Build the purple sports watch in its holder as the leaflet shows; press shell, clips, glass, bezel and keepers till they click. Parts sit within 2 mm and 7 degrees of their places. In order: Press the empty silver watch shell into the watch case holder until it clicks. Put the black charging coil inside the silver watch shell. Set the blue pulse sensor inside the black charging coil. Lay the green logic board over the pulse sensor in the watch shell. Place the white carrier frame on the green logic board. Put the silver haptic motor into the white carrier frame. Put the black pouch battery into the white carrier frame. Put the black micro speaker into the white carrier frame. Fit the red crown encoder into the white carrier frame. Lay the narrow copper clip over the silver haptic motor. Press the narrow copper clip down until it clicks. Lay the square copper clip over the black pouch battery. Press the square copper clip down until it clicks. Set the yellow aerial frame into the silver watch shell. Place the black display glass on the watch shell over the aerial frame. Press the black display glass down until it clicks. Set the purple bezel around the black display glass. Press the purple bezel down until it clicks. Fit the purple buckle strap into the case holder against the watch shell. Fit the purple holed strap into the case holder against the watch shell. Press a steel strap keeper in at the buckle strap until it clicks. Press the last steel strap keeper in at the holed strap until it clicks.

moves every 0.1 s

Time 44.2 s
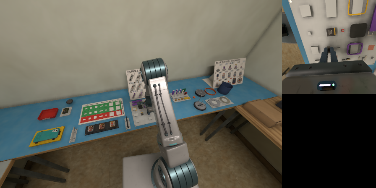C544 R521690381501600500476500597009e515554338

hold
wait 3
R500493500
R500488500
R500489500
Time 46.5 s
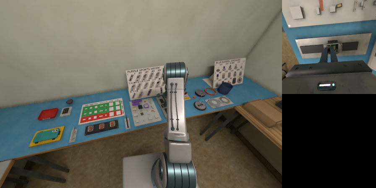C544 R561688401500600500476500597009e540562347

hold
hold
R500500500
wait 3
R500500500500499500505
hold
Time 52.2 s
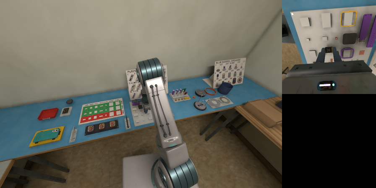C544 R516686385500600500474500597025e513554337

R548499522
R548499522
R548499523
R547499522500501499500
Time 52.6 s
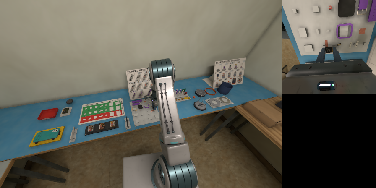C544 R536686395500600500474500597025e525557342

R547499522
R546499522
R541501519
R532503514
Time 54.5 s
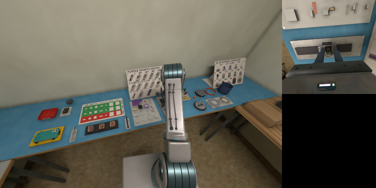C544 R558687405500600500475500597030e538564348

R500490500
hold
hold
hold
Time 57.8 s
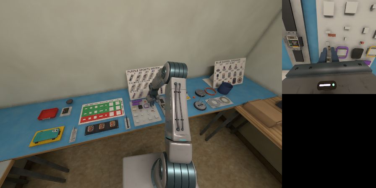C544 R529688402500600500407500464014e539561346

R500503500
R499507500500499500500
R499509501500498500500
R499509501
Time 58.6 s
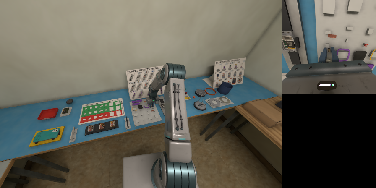C544 R529692402500600500407500462014e539564348

R500500500500500500493
hold
hold
hold
R500500500500500500497
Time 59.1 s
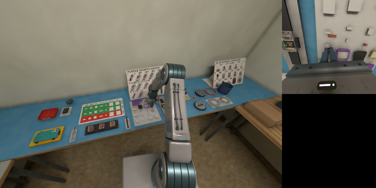C544 R529692402500600500407500462006e539564348

hold
hold
R500491500500500500507
R500483500
R500485500
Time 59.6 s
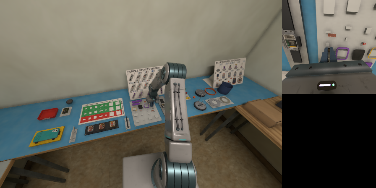C544 R529689402500600500407500462006e539562347

hold
hold
hold
hold
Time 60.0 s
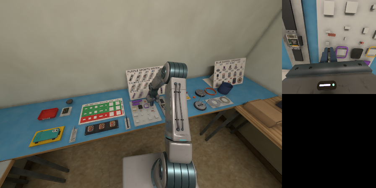C544 R529687402500600500407500462006e539562346

R516499501500501500500
R532497502500503501500
R544496503500505501500
R547496503500505500500
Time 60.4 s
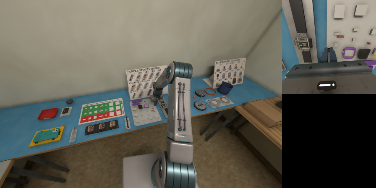C544 R537687403499600500406499465006e546561346

R548498504500505500500
R548499504500505500500
R542501503500505500500
R532502502500505499500
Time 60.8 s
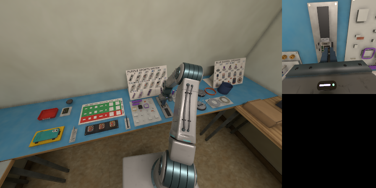C544 R558686405499600500404499472006e556563345

R517503501
R506505500
R501504500500500500500
hold
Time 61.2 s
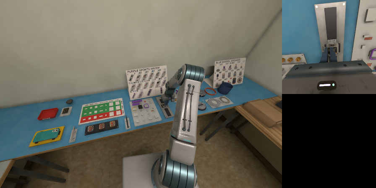C544 R563688405500600499403500475006e558564345

hold
hold
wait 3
R500499500500500500510
R500499500500500500504
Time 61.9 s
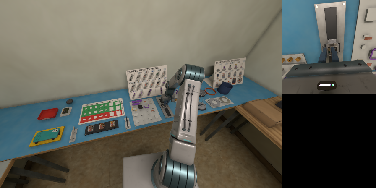C544 R563688405500600500403500475012e558564345

hold
hold
R500497500
R500492500
R500490500
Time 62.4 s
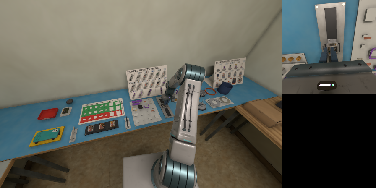C544 R563687405500600500403500475010e558563344

hold
hold
hold
R484500495500500500503
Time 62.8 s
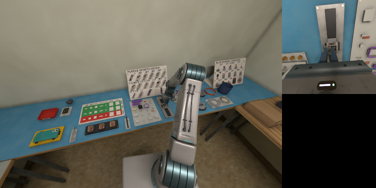C544 R563685405500600500403500475010e558563344

R466501491500501500500
R452501488
R449502486
R449502485
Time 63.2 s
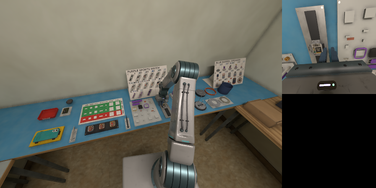C544 R546685400500600500403500476013e548559344

R448502486500501500500
R448502486
R448502486
R448502486
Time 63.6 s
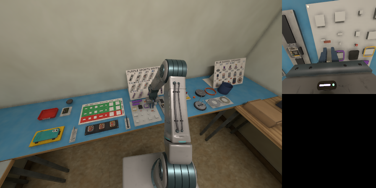C544 R525686395500600500403500477013e535557343

R449502486500501500500
R452502487
R459501489
R475500493
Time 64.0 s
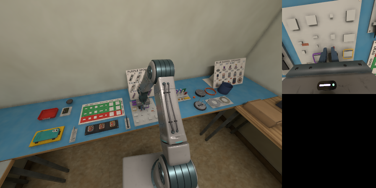C544 R506687390500600500403500478013e522556341

R491500497
hold
hold
R500505500500499501500
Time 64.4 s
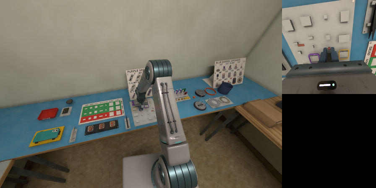C544 R503687389500600500403500478013e521556341

R500509500
R500508500500499500500
R500504500
R500502500
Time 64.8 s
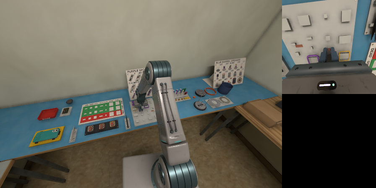C544 R503690389500600500403500476013e521558342

hold
hold
R500500500500500500494
hold
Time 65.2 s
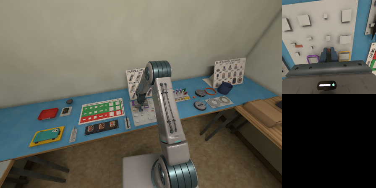C544 R503690389500600500403500476006e521558343

hold
R500500500500500500497
hold
hold
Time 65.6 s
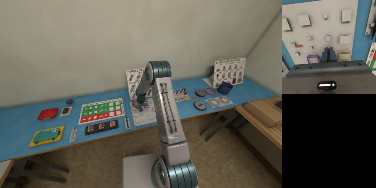C544 R503690389500600500403500476006e521558343

R500493500500500500507
R500487500
R500489499
hold
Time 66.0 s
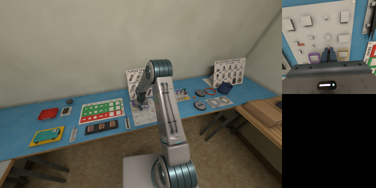C544 R503686389500600500403500476006e521556341

R500500500
hold
hold
hold
R517500505
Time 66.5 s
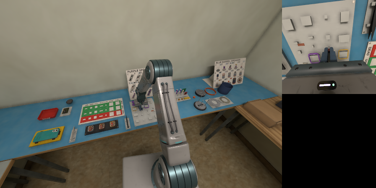C544 R503686389500600500403500476006e521556341

R535500511
R549499516
R552499518
R552499518500499500500
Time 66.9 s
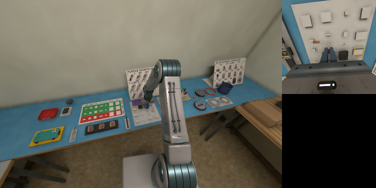C544 R520686394500600500403500476006e532557343

R553499518
R554499518e536508504
R553499517
R553500517
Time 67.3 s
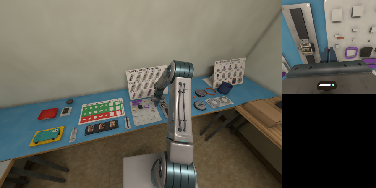C544 R542686402499600499403499475006e546560345

R552500517
R545501515
R534502511
R518504506
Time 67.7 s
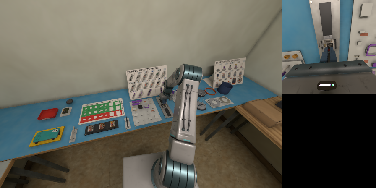C544 R560686408499600499403499476006e557565346

R507504503
R500503501
hold
hold
